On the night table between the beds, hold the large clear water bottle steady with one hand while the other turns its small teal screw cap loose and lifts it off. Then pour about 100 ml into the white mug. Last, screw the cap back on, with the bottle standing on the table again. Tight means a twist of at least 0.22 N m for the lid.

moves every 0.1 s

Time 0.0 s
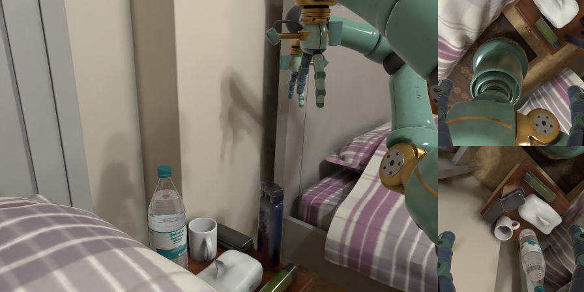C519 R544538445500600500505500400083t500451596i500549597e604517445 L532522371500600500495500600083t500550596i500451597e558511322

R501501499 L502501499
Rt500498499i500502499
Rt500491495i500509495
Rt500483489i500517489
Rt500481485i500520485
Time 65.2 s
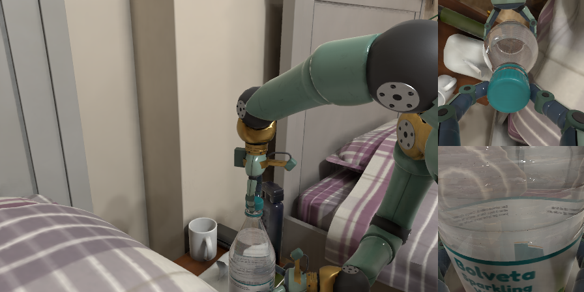C519 R516613382403508521521500598078t500456596i500545596e599611420 L515572382500600500467500406024t500516596i500481596e547510331

hold
hold
hold
hold
hold
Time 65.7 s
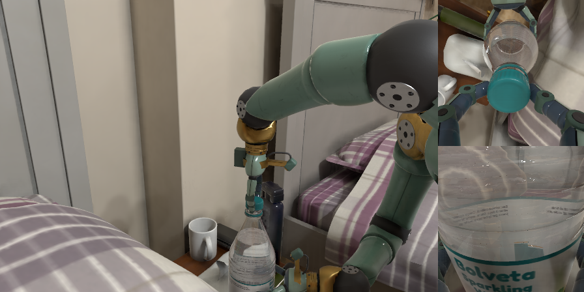C519 R516613382403508521521500598078t500456596i500545596e599611420 L515572382500600500467500406024t500516596i500481596e547510331

hold
hold
hold
hold
hold
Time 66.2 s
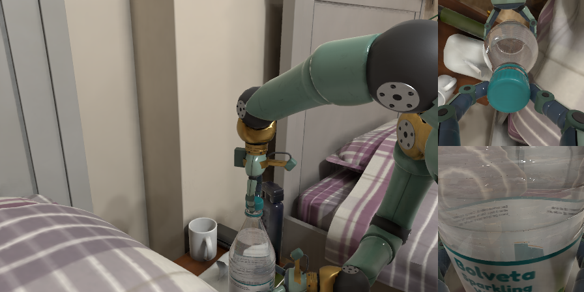C519 R516613382403508521521500598078t500456596i500545596e599611420 L515572382500600500467500406024t500516596i500481596e547510331

hold
hold
hold
hold
hold
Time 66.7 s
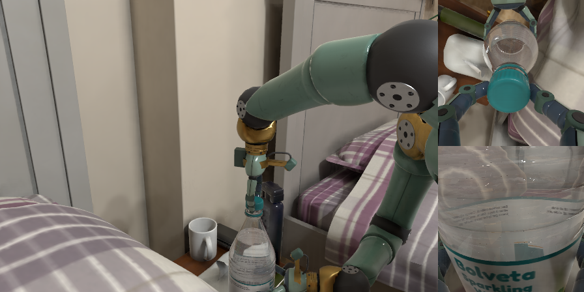C519 R516613382403508521521500598078t500456596i500545596e599611420 L515573382500600500467500406024t500516596i500481596e547510331

hold
hold
hold
hold
hold
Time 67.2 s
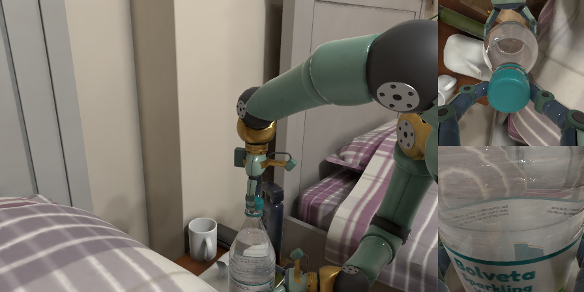C519 R516613382403508521521500598078t500456596i500545596e599611420 L515573382500600500467500406024t500516596i500481596e547510331

hold
hold
hold
Lt500473485i500539471
hold
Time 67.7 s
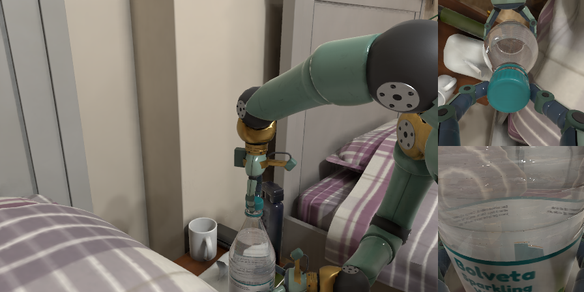C519 R516613382403508521521500598078t500456596i500545596e599611420 L515572382500600500467500406024t500516596i500481596e547510331

hold
hold
hold
hold
hold
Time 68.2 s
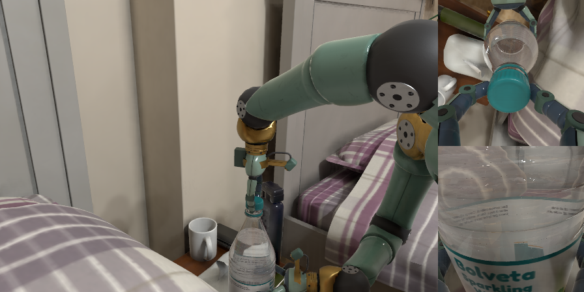C519 R516613382403508521521500598078t500456596i500545596e599611420 L515572382500600500467500406024t500516596i500481596e547510331

hold
hold
hold
hold
hold
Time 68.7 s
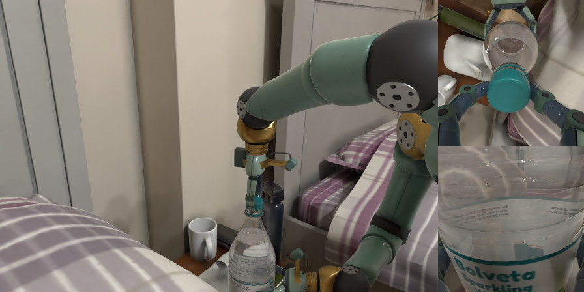C519 R516613382403508521521500598078t500456596i500545596e599611420 L515572382500600500467500406024t500516596i500481596e547510331

hold
hold
hold
hold
hold
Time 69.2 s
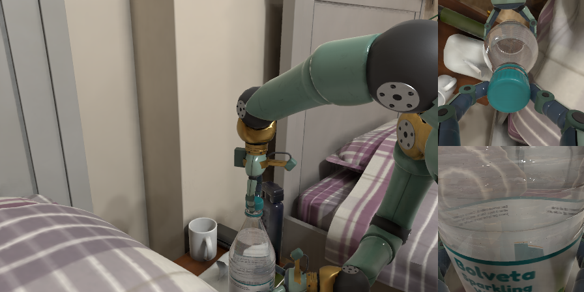C519 R516613382403508521521500598078t500456596i500545596e599611420 L515572382500600500467500406024t500516596i500481596e547510331

hold
hold
hold
hold
hold
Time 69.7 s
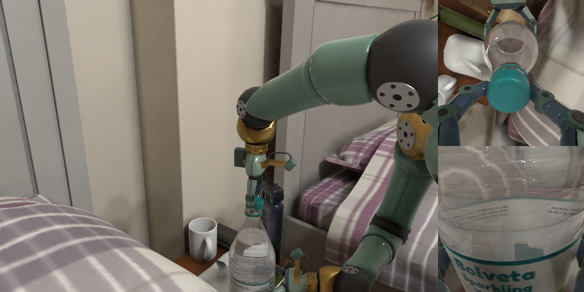C519 R516613382403508521521500598078t500456596i500545596e599611420 L515572382500600500467500406024t500516596i500481596e547510331

hold
hold
hold
hold
hold
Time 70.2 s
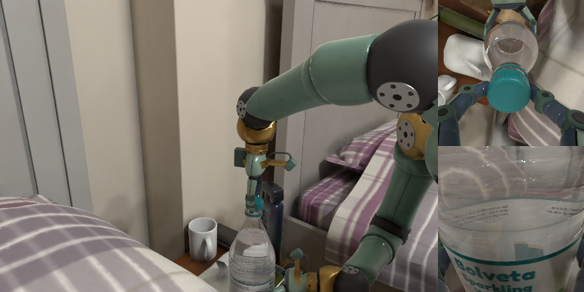C519 R516613382403508521521500598078t500456596i500545596e599611420 L515573382500600500467500406024t500516596i500481596e547510331

hold
hold
hold
hold
hold
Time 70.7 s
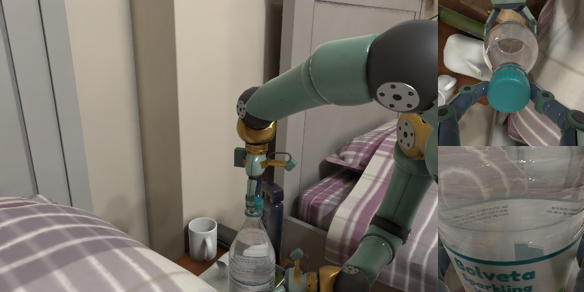C519 R516613382403508521521500598078t500456596i500545596e599611420 L515573382500600500467500406024t500516596i500481596e547510331

hold
hold
hold
hold
hold
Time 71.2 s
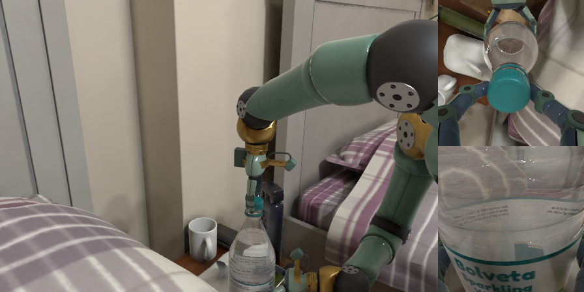C519 R516613382403508521521500598078t500456596i500545596e599611420 L515573382500600500467500406024t500516596i500481596e547510331

hold
hold
hold
hold
hold
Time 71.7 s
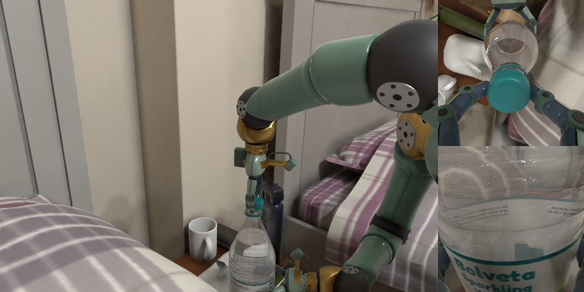C519 R516613382403508521521500598078t500456596i500545596e599611420 L515573382500600500467500406024t500516596i500481596e547510331

hold
hold
hold
L501498499
L501494499
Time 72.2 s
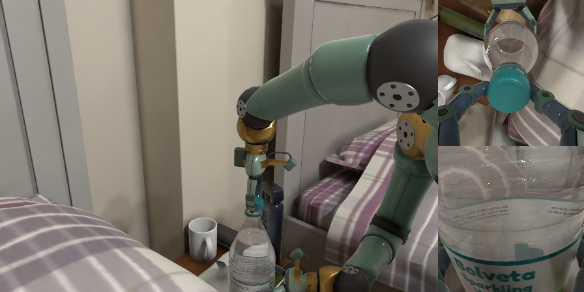C519 R516613382403508521521500598078t500456596i500545596e599611420 L515572382500600500467500406024t500516596i500481596e547510331

L502491499
L504489498
L509488497
L513489497
R501500499 L517490496
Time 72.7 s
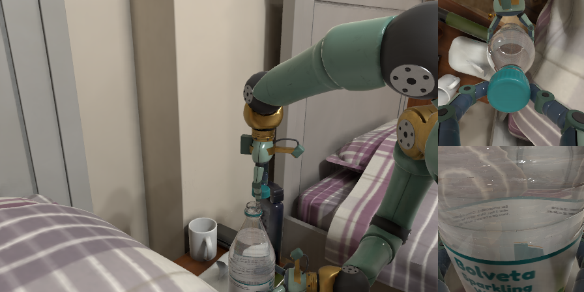C519 R516612382403508521521500598078t500456596i500545596e599611420 L518566382500600500467500406024t500516596i500481596e549506329

R501499499 L521490494
R501497499 L526488493
R500495499 L528486493
R500493499 L526487494
R501491500 L521491495
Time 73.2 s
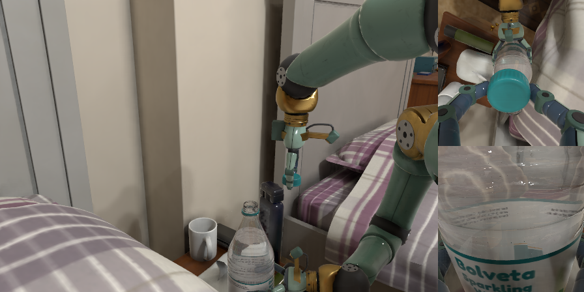C519 R516611382403509521521500598078t500456596i500545596e599611420 L531559379500600500467500405024t500516596i500481596e556497324

R501491500 L512495497
R501491499 L504499498
R501489499
R501491499 L501501499
hold
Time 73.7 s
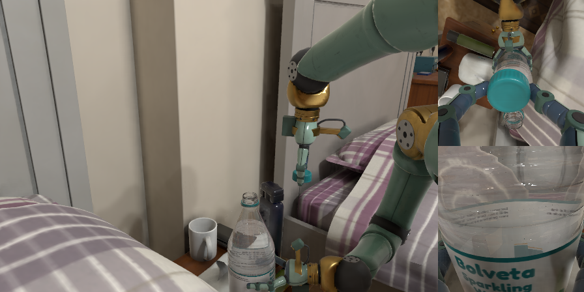C519 R516607382403509521521500598078t500456596i500545596e599611420 L534558378500600500467500406024t500516596i500481596e557495323

hold
hold
hold
hold
hold
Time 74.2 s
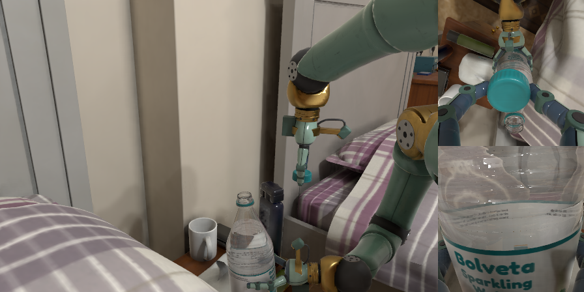C519 R516607382403509521521500598078t500456596i500545596e599611420 L534558378500600500467500406024t500516596i500481596e557495323

hold
hold
R501498500
hold
hold
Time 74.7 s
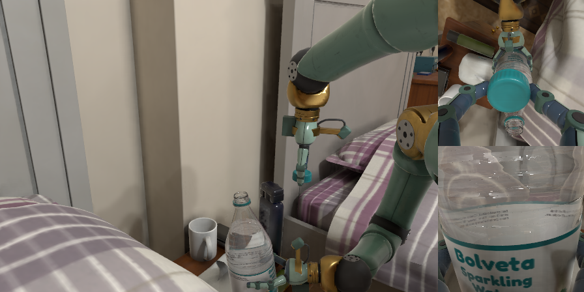C519 R516607382403509521521500598078t500456596i500545596e599611420 L534558378500600500467500406024t500516596i500481596e557495323

hold
hold
hold
hold
hold
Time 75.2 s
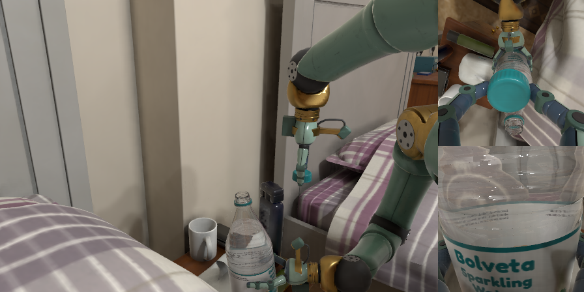C519 R516607382403509521521500598078t500456596i500545596e599611420 L534558378500600500467500406024t500516596i500481596e557495323

hold
hold
hold
hold
hold
